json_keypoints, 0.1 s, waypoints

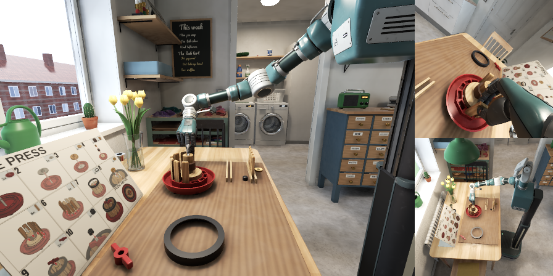R 567 -119 882, -2 7 -100, -23 97 7, 4, tips 16 37 124, 23 56 126, 7 56 125, -10 43 56, -22 42 51. Base. Camera 254 612 1136, 31 -92 -24, -95 -31 -1
{"arm": {"points": [569.6, -127.2, 1002.0, 570.1, -131.0, 881.5, 564.6, -107.5, 883.1], "thumb": [15.5, 36.9, 123.9], "index": [22.7, 56.0, 125.7], "middle": [6.8, 56.1, 124.8], "ring": [-10.0, 43.1, 55.7], "little": [-22.0, 42.0, 50.8]}, "base": [0.0, 0.0, 0.000]}

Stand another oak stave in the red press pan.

{"arm": {"points": [570.0, -127.3, 997.2, 570.3, -129.2, 876.8, 565.7, -109.7, 878.1], "thumb": [19.2, 62.0, 112.8], "index": [20.6, 41.5, 119.7], "middle": [5.2, 43.9, 118.7], "ring": [-10.2, 43.4, 55.6], "little": [-21.3, 41.2, 51.2]}, "base": [0.0, -0.1, 0.001]}
